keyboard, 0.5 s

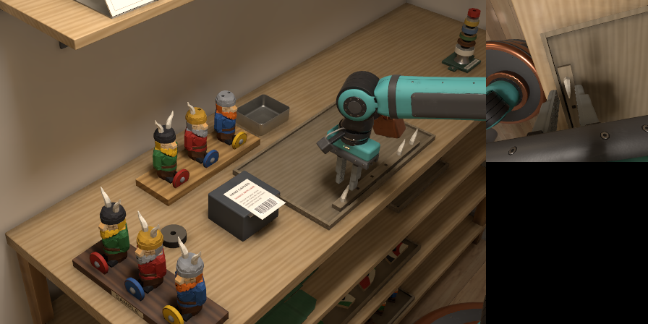R 265 965 1192, 0 100 0, -75 0 66, 25. Base. Camera 1043, 2 61 79, 100 -3 0

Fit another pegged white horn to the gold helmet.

> a1 f32
